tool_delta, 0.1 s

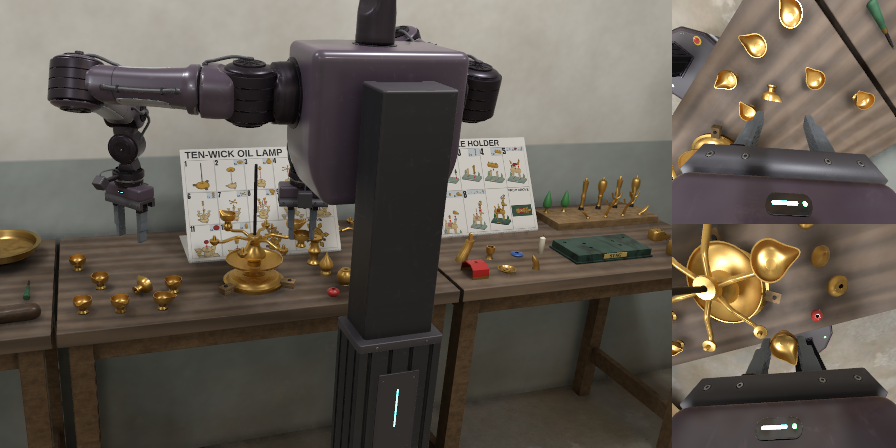R -45 595 1514, 0 100 0, 99 0 15, 36. L -436 614 1503, 0 100 0, -85 0 52, 57. Base. Camera 1536, 2 35 94, 100 -6 0

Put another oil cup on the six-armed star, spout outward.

R498480490500501475492 L500499501 B500500500
